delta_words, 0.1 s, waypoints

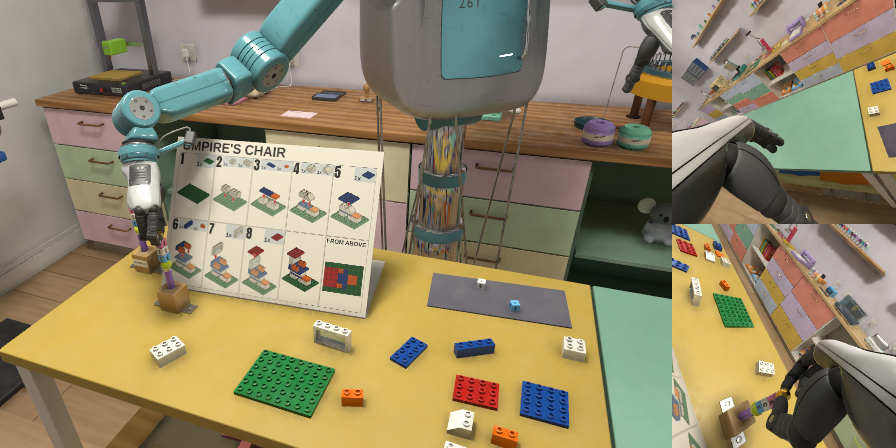R -321 432 731, 0 100 1, 16 1 -99, 2, tips 18 34 106, 19 58 107, 6 44 69. L 558 231 862, 0 100 0, -32 0 95, 96, tips 15 12 123, 21 -106 124, 4 -106 125. Base. Camera 580, -1 49 87, 100 2 0

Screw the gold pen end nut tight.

R down 1 away 2 cw 50 close 2t500506497i501493497m500500495 L right 0 B500500500
